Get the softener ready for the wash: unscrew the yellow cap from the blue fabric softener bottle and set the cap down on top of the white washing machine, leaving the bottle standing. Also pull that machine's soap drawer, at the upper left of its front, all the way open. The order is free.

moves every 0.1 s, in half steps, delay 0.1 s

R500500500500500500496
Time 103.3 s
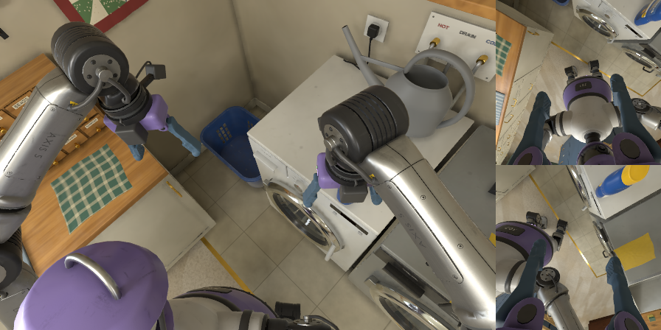C560 R520622294500600500600500498100e554593226 L442604315500600500600500499100e388582266

R502502504500516500500e506504508 L504508504504504498500
R506506512500542500488e504504510 L512520510508508494500e480498505
R513512520500570500500e492494504 L521532517512512492500e466500515
R515514526500590500493e494494508 L527542523518516489500e459502521
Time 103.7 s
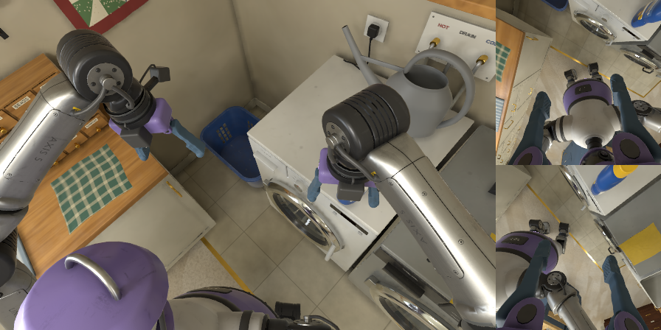C560 R521624296500600500595500469088e554593227 L445608317504600505600496493100e384582267

R515514528500600500500e502500516 L531546523520518487500e453504525
R517516529500604500494e503500518 L533546523520518485500e457508525
R519516529500606500500e500502516 L533548525520520485500
R517516529500604500500e500500516 L531548523520520485500
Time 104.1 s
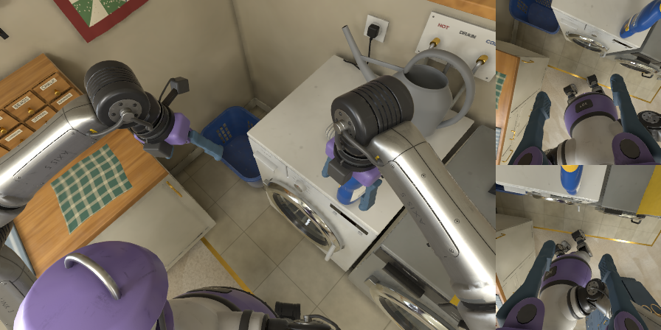C560 R524626302500600500554500416075e554593230 L451617322514598517597490480100e378582271

R517516527500604498500e507506520 L531546523522518485500
R517516527500604498500e509506522 L531546523522518485500
R517516529502604500500e503504518 L529546523520518485500
R517516529502604500500e500502516 L531546523520520485500
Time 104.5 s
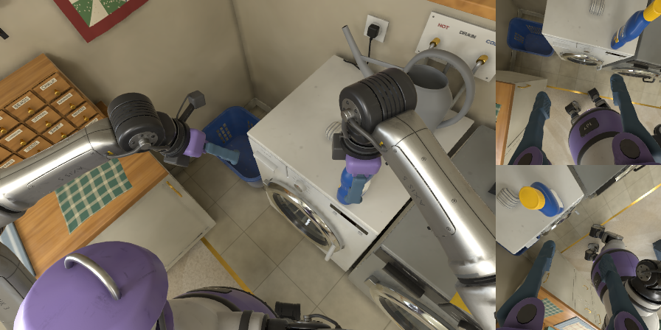C560 R528630308500600499478499402075e555594235 L458627327527592529592484464100e372583273

R517516527500604500500e503504520 L531546523520520487500
R517516527500604500500e505504522 L531546523520518487500
R517516529500604500500e501504520 L531548523520518485500
R517516529502606498500e501504520 L531546523522518485500
